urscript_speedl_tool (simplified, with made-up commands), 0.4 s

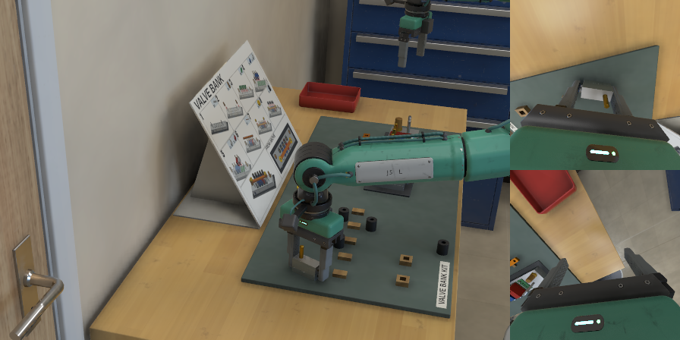R 451 686 2039, 0 100 0, 57 0 82, 110. L 118 810 1187, 1 100 0, -78 0 63, 58. Base. Camera 837, 1 46 89, 100 -2 0

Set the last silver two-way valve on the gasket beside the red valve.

right: speedl(in_tool([0.000, 0.000, 0.000, 0.00, 0.00, 0.00]), a=5)
right: rq_move(0)
left: speedl(in_tool([0.000, -0.001, -0.025, 0.01, -0.01, -0.02]), a=5)
left: rq_move(145)
set_base([0.000, 0.000, 0.000])
